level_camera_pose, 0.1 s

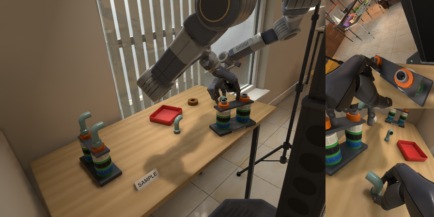R 257 505 977, 19 93 -31, -86 0 -52, 9, tips 15 30 124, 16 62 126, 7 45 64, -10 42 57, -21 41 52. L 242 401 821, 0 100 0, -99 0 17, 51, tips 15 -1 125, 16 -89 126, 6 -44 74, -10 -40 66, -21 -39 59. Base. Camera 534, -4 46 89, 100 9 0
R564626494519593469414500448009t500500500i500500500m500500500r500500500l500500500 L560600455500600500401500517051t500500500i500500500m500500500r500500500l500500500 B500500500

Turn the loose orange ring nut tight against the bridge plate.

R564626494519593469414500448000t501508498i501492498m500499500 L564600459500600500401500516051i499498500m500500499r500499500l501500500
